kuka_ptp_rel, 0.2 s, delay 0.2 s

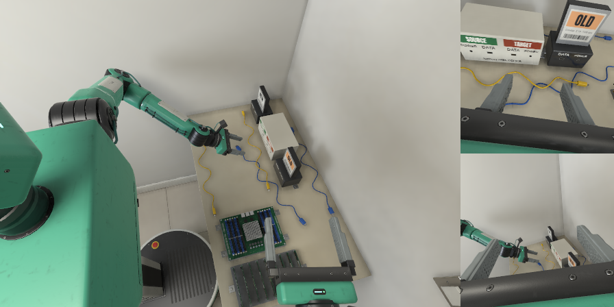R joints 31 29 -4 132 -87 67 -16, 472 -110 595, 25 96 -7, 97 -25 1, 110. L joints -4 64 -37 116 -15 -33 -103, 515 359 151, 84 -12 -53, -14 -99 0, 68. Torso joints 883. Base. Camera 317 -176 1019, 14 50 -85, 96 -26 0

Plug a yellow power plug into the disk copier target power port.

L: PTP_REL {A1 3.06, A2 -0.43, A3 -2.37, A4 -4.33, A5 -0.77, A6 9.87, A7 -1.95}
L: GRIP(24.6)
